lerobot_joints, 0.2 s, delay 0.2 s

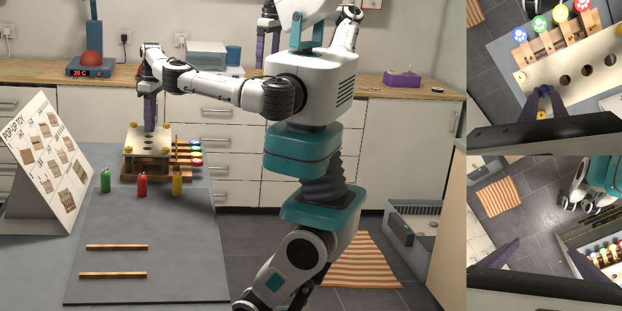R joints -9 118 35 107 -56 103 -148, 346 -372 312, 0 0 -100, 0 100 0, 128. L joints 91 1 -86 46 -92 93 -119, 589 35 109, 0 0 -100, -29 96 0, 27. Torso joints 340. Base. Camera -463 1535 693, 41 -84 -35, -89 -46 7
{"right_j1.pos": -9.0, "right_j2.pos": 117.7, "right_j3.pos": 34.8, "right_j4.pos": 107.1, "right_j5.pos": -55.9, "right_j6.pos": 102.7, "right_j7.pos": -148.3, "right_grip.pos": 100, "left_j1.pos": 90.9, "left_j2.pos": 1.4, "left_j3.pos": -86.0, "left_j4.pos": 45.7, "left_j5.pos": -92.4, "left_j6.pos": 93.5, "left_j7.pos": -119.1, "left_grip.pos": 21, "t1.pos": 339.8, "forward.pos": 0.0, "left.pos": 0.0, "turn_left.pos": 0.0}

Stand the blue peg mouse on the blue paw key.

{"right_j1.pos": -9.0, "right_j2.pos": 117.7, "right_j3.pos": 34.8, "right_j4.pos": 107.1, "right_j5.pos": -55.9, "right_j6.pos": 102.7, "right_j7.pos": -148.3, "right_grip.pos": 100, "left_j1.pos": 90.7, "left_j2.pos": 1.5, "left_j3.pos": -86.1, "left_j4.pos": 46.0, "left_j5.pos": -92.5, "left_j6.pos": 93.3, "left_j7.pos": -119.0, "left_grip.pos": 33, "t1.pos": 339.6, "forward.pos": 0.0, "left.pos": 0.0, "turn_left.pos": 0.0}
